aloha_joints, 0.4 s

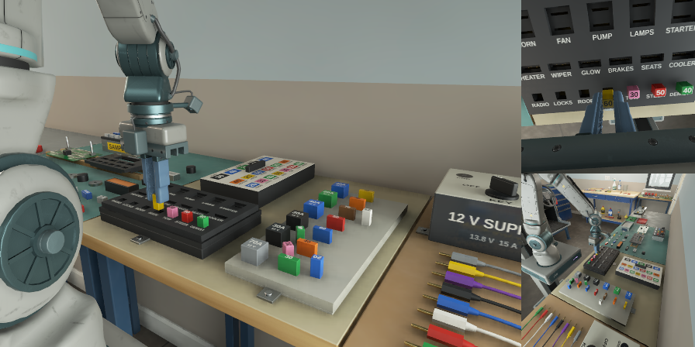R joints -22 8 8 132 -1 40 -149, 357 171 70, -1 0 -100, 1 -100 0, 13. Torso joints 475. Base. Camera -12 -294 275, 79 54 -29, 57 -82 0
[-0.390, 0.139, 0.137, 2.304, -0.019, 0.707, -2.607, 0.12, 0.475, 0.000, 0.000, 0.000]

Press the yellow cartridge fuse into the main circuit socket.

[-0.464, 0.158, 0.059, 2.314, -0.005, 0.678, -2.620, 0.00, 0.475, 0.000, 0.000, 0.000]
